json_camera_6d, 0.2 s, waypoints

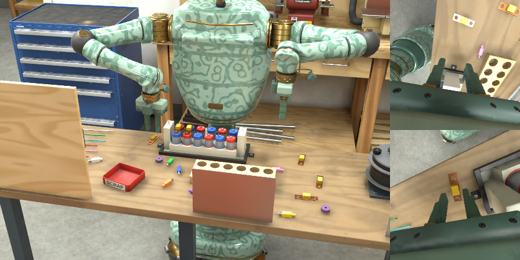R -160 -8 1801, 1 87 49, 92 18 -35, 30. L 302 -60 1627, 1 87 49, -22 48 -85, 38. Base. Camera 917, -1 -87 -49
{"right": {"position": [-0.160, -0.008, 1.801], "rotation": [0.393, -0.451, 0.801, 0.920, 0.184, -0.347], "gripper": 0.030}, "left": {"position": [0.302, -0.060, 1.627], "rotation": [0.976, 0.095, -0.195, -0.217, 0.479, -0.850], "gripper": 0.038}, "base": [0.000, 0.000, 0.000]}

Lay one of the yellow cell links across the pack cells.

{"right": {"position": [-0.161, 0.005, 1.804], "rotation": [0.404, -0.449, 0.797, 0.915, 0.190, -0.356], "gripper": 0.030}, "left": {"position": [0.302, -0.059, 1.626], "rotation": [0.976, 0.095, -0.195, -0.217, 0.480, -0.850], "gripper": 0.038}, "base": [0.000, 0.000, 0.000]}
